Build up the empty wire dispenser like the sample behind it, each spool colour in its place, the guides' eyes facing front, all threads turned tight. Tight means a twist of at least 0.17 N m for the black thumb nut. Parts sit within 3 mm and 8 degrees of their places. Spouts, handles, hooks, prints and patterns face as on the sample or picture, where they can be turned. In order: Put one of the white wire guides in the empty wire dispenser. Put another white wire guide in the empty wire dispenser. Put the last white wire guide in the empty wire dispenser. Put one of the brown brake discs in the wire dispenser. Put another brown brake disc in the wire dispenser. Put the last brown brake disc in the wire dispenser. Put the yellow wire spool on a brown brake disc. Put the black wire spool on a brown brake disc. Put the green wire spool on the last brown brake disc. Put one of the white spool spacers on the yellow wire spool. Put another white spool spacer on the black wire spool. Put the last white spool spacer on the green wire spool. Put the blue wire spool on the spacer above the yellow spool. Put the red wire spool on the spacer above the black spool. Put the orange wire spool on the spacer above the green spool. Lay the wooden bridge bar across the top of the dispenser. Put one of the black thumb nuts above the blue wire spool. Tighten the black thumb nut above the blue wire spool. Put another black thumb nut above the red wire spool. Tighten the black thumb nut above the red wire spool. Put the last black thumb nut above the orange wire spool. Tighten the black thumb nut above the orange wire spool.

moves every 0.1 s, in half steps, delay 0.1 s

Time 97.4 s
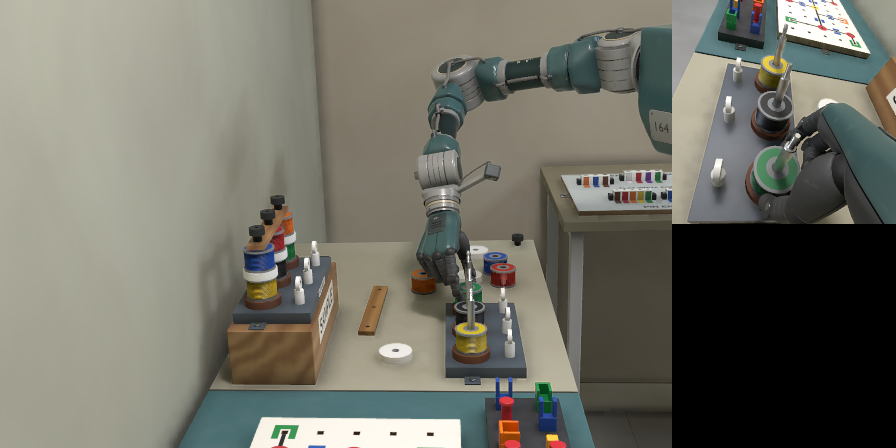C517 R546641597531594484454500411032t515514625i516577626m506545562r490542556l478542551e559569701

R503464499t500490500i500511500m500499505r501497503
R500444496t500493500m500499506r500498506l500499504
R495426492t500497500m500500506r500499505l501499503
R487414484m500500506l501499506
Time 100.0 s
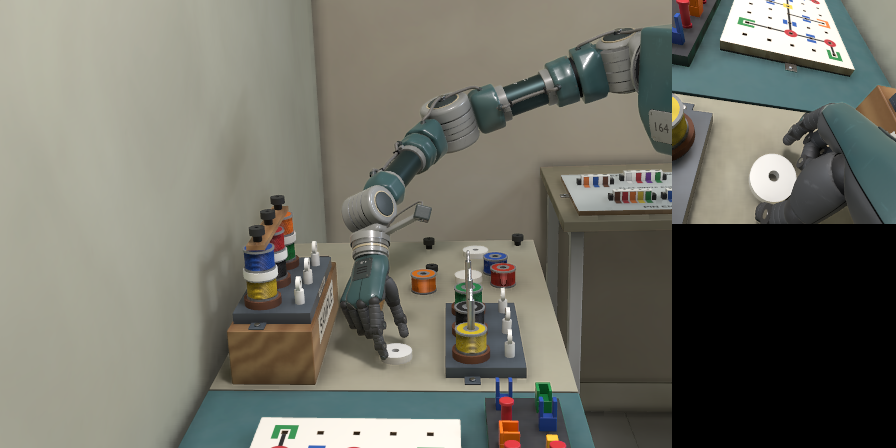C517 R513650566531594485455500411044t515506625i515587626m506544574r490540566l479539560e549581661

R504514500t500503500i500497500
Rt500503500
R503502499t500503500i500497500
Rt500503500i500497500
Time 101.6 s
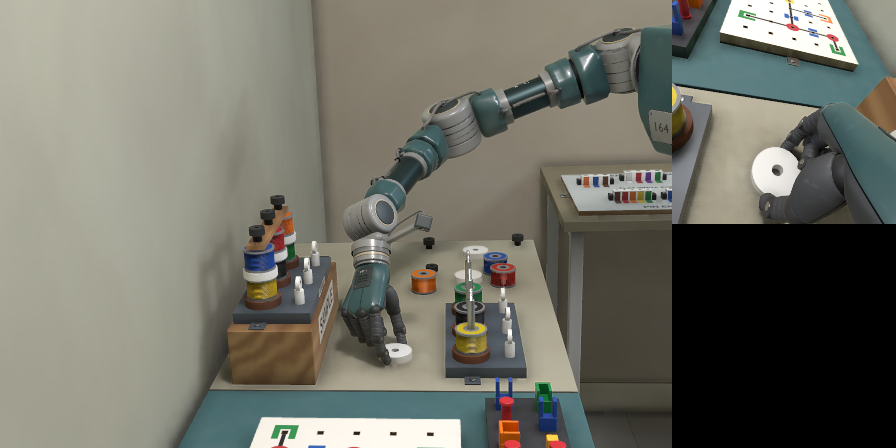C517 R513653566530594485455500411030t515515624i515577625m506544570r490540562l479539556e550583661

R504478500m500500497r500501497l500500498
R507460498e493474508
R512440496m500500497r500501498l500501498e489462511
R520426493e490458515
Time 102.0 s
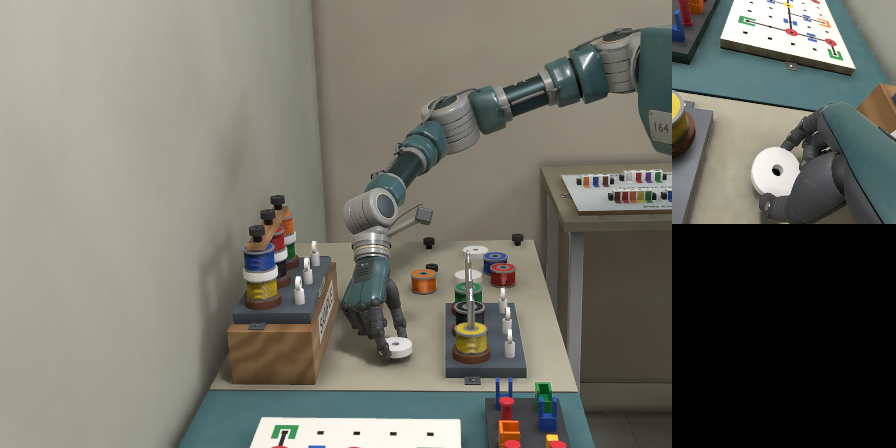C517 R513649566530594484455500411030t515515624i515577625m506544566r490540558l479540553e549580662

R533414487e491454518
R548408482m500501498r500501499l500501499e492448516
R561408476e492446510
R569416471e493446502
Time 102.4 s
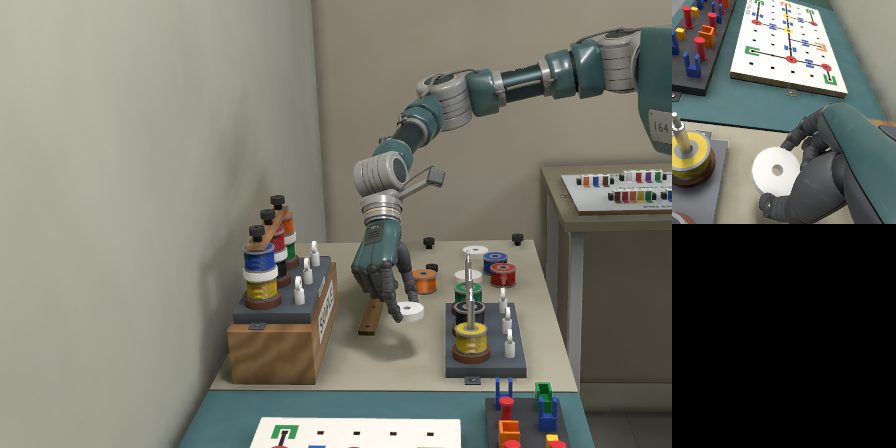C517 R519632563530594484455500411031t515515624i515577625m506544564r490541557l478541552e547570666

R576430470r499501499
R576444470
R566472474
R551496479
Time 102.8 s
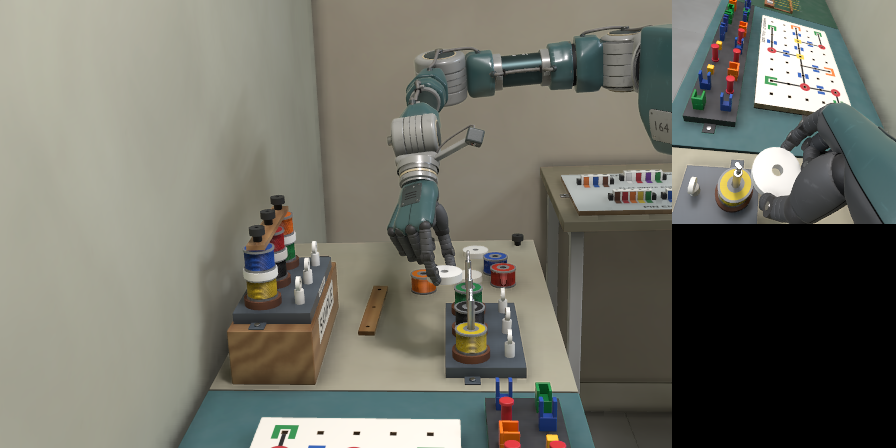C517 R534616557530594484455500411031t515515624i515577625m506545563r490542556l478541551e546559667

R533516487
R516522493
hold
R502504501
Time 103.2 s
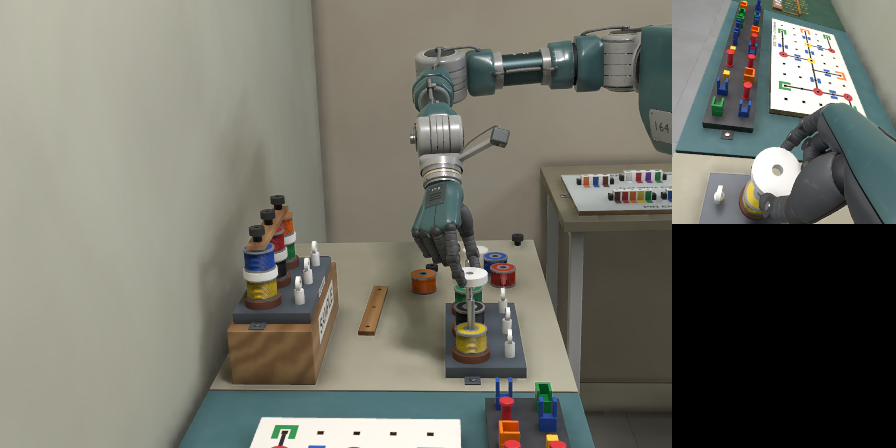C517 R541618554530594485455500411031t516515624i515577625m506545563r490542556l478542551e546559665

hold
hold
R504506500
R504514500
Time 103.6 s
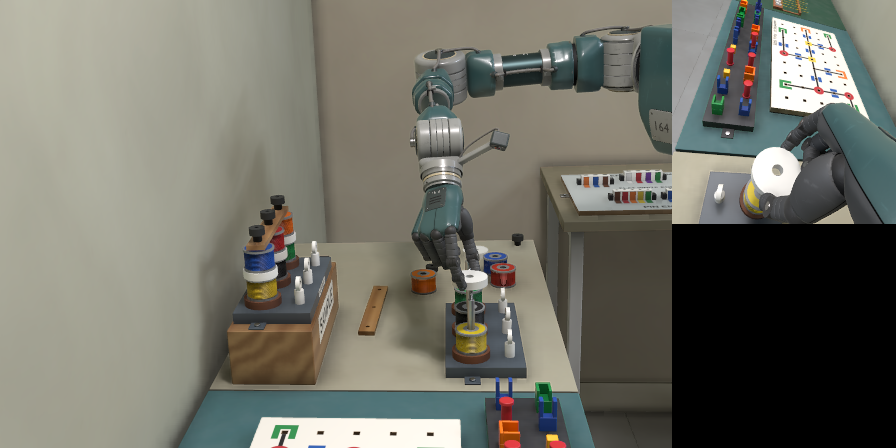C517 R541619554530594484455500411031t515515624i515577625m506545563r490542556l478542551e546560665

R504520500e500504496
R503522499
R503524499
R503526499
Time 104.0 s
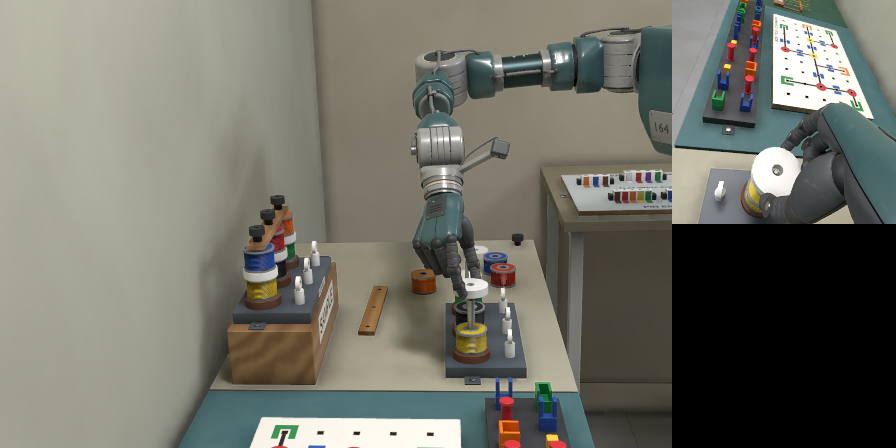C517 R541623554530594485455500411031t516515624i515577625m506545563r490542556l478542551e546560664

R504530500
R504534500
R503540499
R503544499
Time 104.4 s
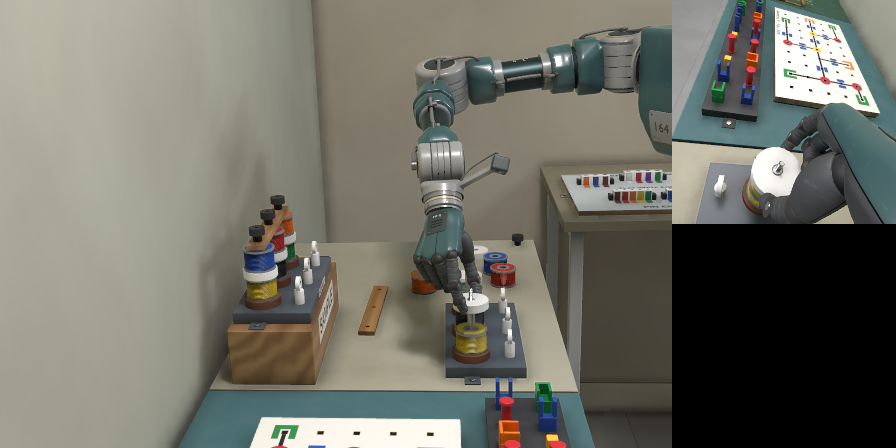C517 R541629555530594484455500411031t516515624i515577625m506545563r490542556l478542551e546564664

R503536499
R502526501
R502512501
hold
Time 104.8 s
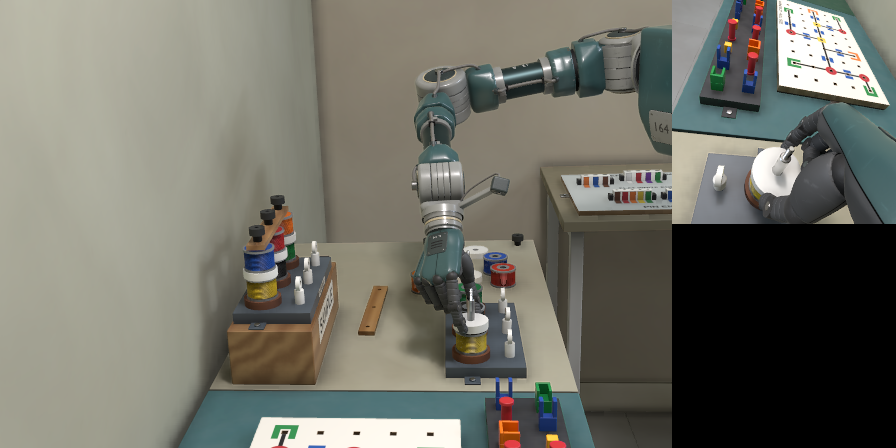C517 R541637555530594485455500411031t516515624i515577625m506545563r490542556l478542551e547569663

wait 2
R503500499t500507499i501493499
R503498499t499500500i500500501
Rt500499500i500501500
Rt500499500i500502500
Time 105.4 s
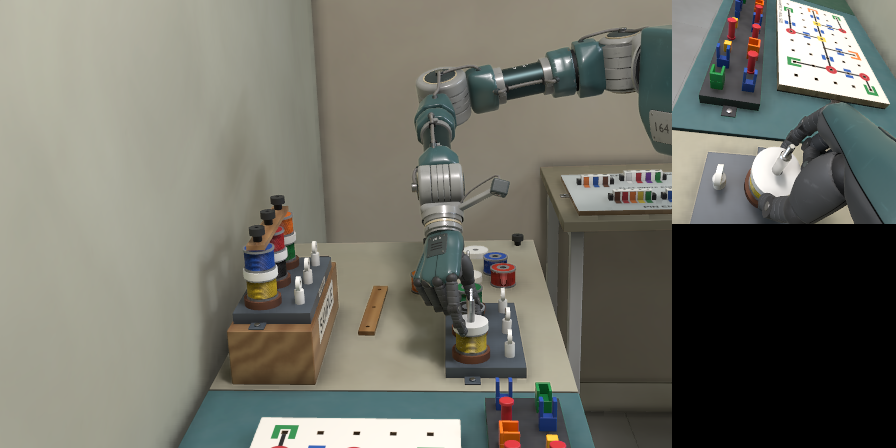C517 R541637555530594485455500411032t516514624i515578626m506545563r490542556l478542551e547569663

Rt500498500i500502499
R503494499t500497500i500503500
R504482500t500492500i500508500m500499504r500500503l500499502
R504466501t500494500m500500506r500499504l501497503e498478506
R503448508m500500506r501497505l501498505e498470512
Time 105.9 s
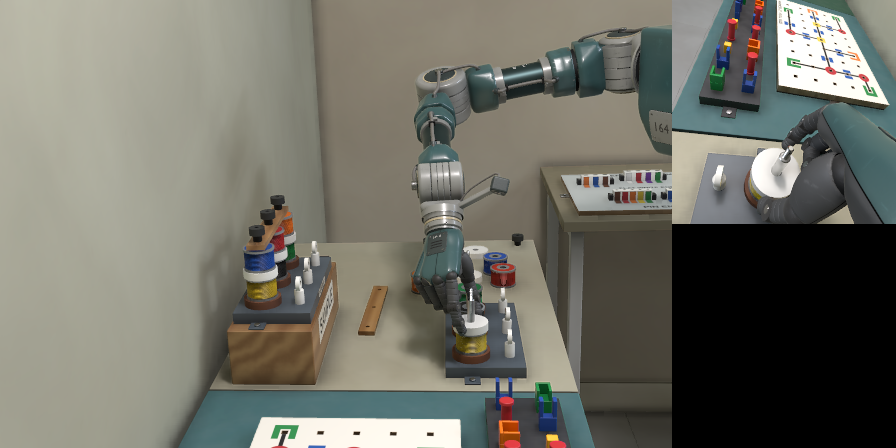C517 R541635555530594484455500411039t516510624i515583626m506545564r490542557l478541552e547568663

R505434515t499499500m500500506r500499506l500499503e498464521
R509426531m500499505l500500502
R510422551502498501500m500499504r500501503l500500502
R514434574r500500502
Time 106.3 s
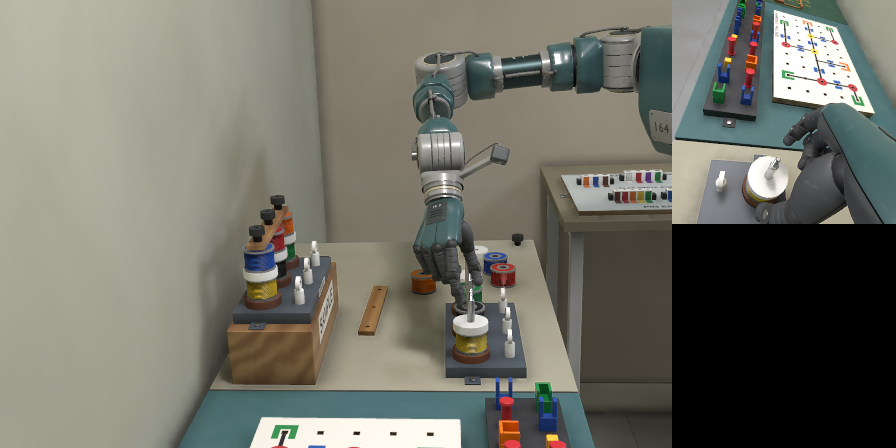C517 R542623558530594484455500411045t515506624i515587626m506544572r490540563l478539556e546560668

R515452589500496500500r500500502l501500502
R517474599m500500501l501500502e529490597
R516490603501496498500e536496596
R518504603e545506595
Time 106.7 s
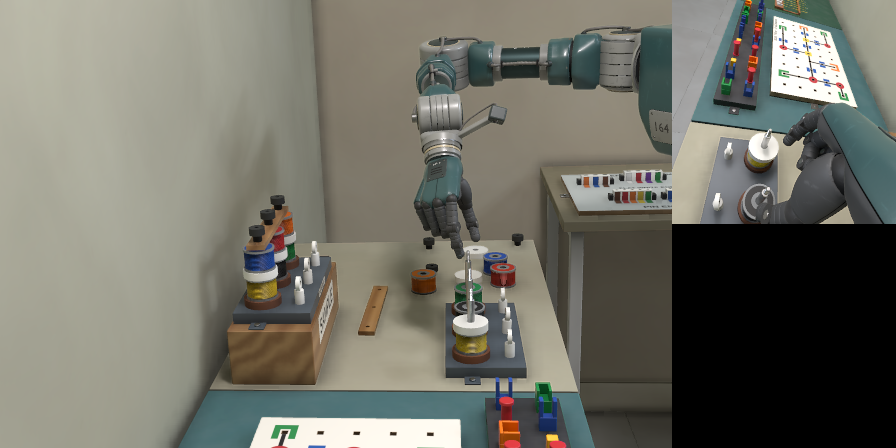C517 R544612577530594485456499410044t515506624i515587626m506543574r490541566l479539559e551556687

R516512603500496500500e551506595
R516518603500496500500
R516524601
R516530601501496498500
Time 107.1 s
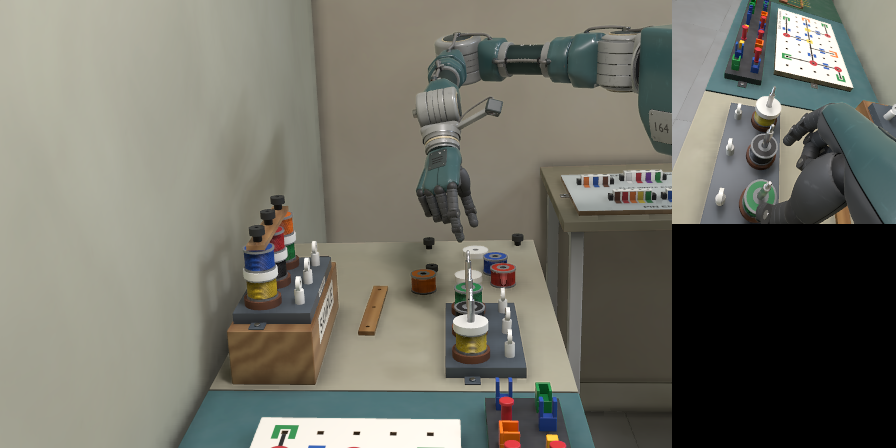C517 R547614599530594485458499409044t515506624i515587626m506543574r490541566l479539559e562556707

R515532598
R516536596
R515542594502498501500
R514552591502496501500
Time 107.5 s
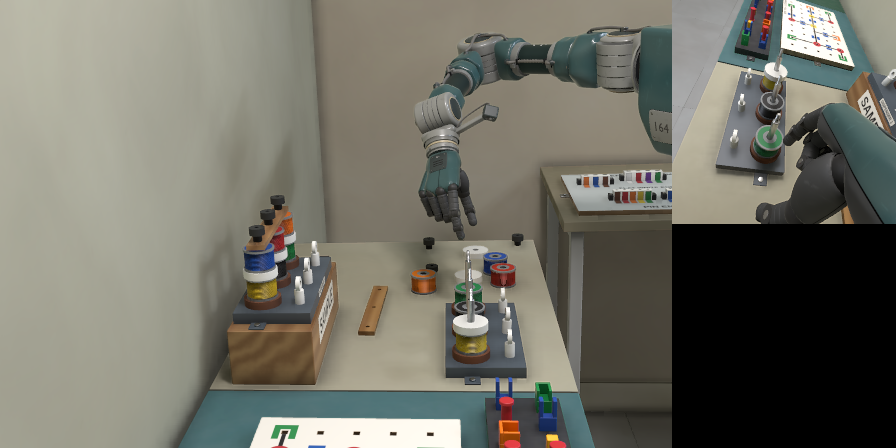C517 R550621621531594486460499408044t515506624i515587626m506543574r490541566l479539559e577559723

R512560584
R511568571500498500500
R510572557500498500500
R508570540
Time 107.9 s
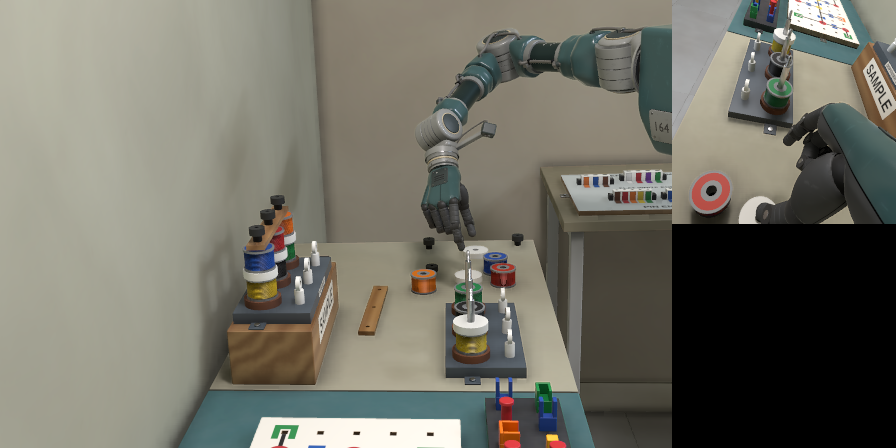C517 R553633639531594486461499408044t515506624i515587626m506543574r490541566l479539559e588559730

R506562524502498501500
R503548510
R503532503
R503516499
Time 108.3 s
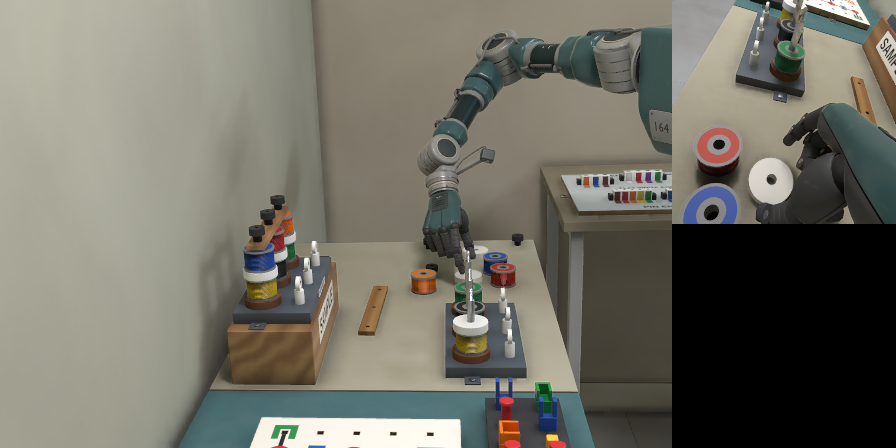C517 R553647645532594487463500407044t515506624i515587626m506543574r490541566l479539559e587560730

hold
hold
hold
R503506499t500504500i500496500
R503514499
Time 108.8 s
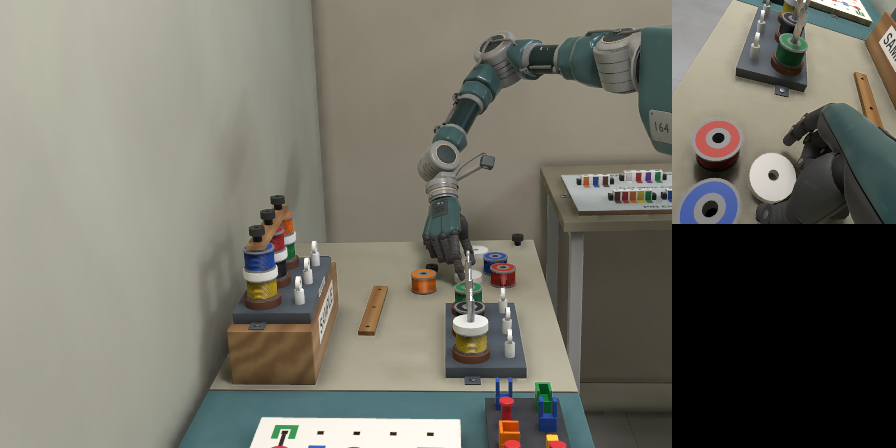C517 R553649645531594487463500407044t515506624i515587626m506543574r490541566l479539559e586561729

R503516499t500504500i500496500
R503514499t500504500i500496500
Rt500504500i500495500
Rt500504500i500495500
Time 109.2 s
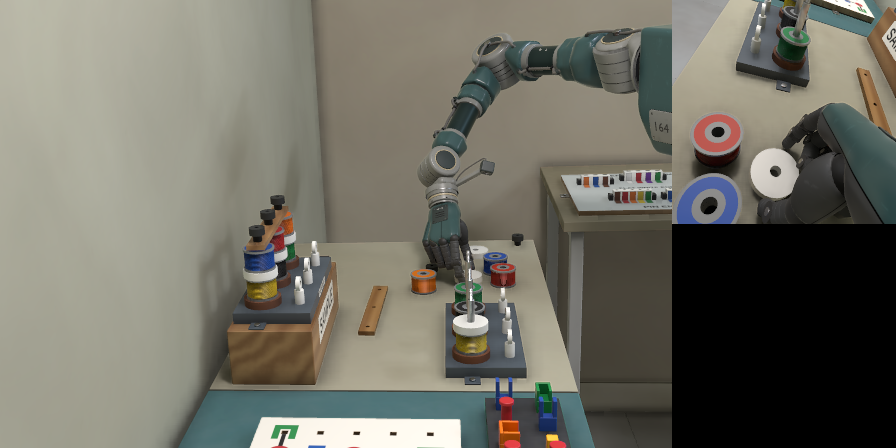C517 R553652645531594487463500407038t515510624i515583626m506543574r490541566l479539559e585562729

Ri500495500
Rt500504500i500495500
Rt500504500i500495500
Rt500501500i500498500
